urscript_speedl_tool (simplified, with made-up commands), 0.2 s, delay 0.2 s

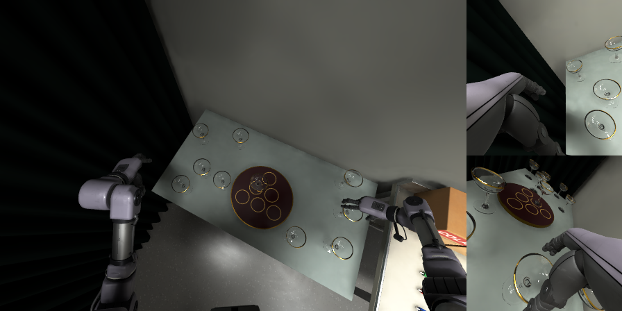R 569 890 70, 0 100 0, -83 0 56, 96, tips 15 -12 123, 26 103 125, 5 106 126, -11 40 66, -27 38 59. L -333 673 185, 0 100 0, 5 0 -100, 96, tips 15 12 123, 26 -105 124, 5 -106 125, -11 -40 66, -27 -37 60. Base. Head -3 69. Camera 1011, 0 93 36, 100 0 0

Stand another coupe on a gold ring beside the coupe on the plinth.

right: speedl(in_tool([0.001, 0.002, 0.009, 0.00, 0.00, 0.00]), a=5)
right: rq_move(0)
right: set_thumb([0.000, 0.000, 0.000])
right: set_index([0.000, 0.000, 0.000])
right: set_middle([0.000, 0.000, 0.000])
right: set_ring([0.000, 0.000, 0.000])
right: set_little([0.000, 0.000, 0.000])
left: speedl(in_tool([0.000, 0.000, 0.000, 0.00, 0.00, 0.00]), a=5)
left: rq_move(0)
left: set_thumb([0.000, 0.000, 0.000])
left: set_index([0.000, 0.000, 0.000])
left: set_middle([0.000, 0.000, 0.000])
left: set_ring([0.000, 0.000, 0.000])
left: set_little([0.000, 0.000, 0.000])
set_base([0.000, 0.000, 0.00])
set_head([0.00, 0.00])
